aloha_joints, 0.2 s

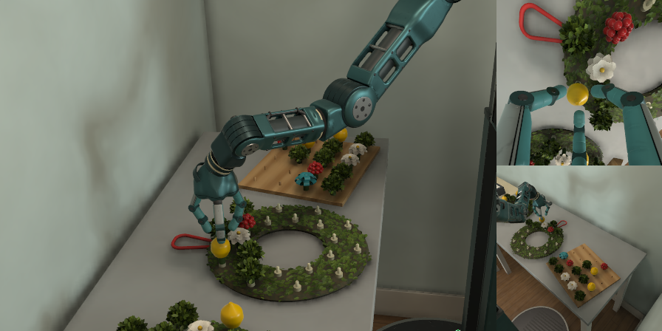R joints -38 43 55 -34 -76 -121, 561 298 953, 0 0 -100, -95 33 0, 44, tips 0 -31 152, 25 15 152, -26 15 152. Torso joints 775. Base. Camera 331 1445 1695, 12 -88 -45, -99 -10 -7
[-0.659, 0.751, 0.956, -0.590, -1.320, -2.115, 0.30, 0.000, -0.031, 0.152, 0.025, 0.015, 0.152, -0.026, 0.015, 0.152, 0.775, 0.000, 0.000, 0.000]

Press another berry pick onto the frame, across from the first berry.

[-0.603, 0.650, 1.226, -0.564, -1.456, -2.224, 0.32, 0.000, -0.031, 0.152, 0.028, 0.016, 0.152, -0.028, 0.016, 0.152, 0.775, 0.000, 0.000, 0.000]
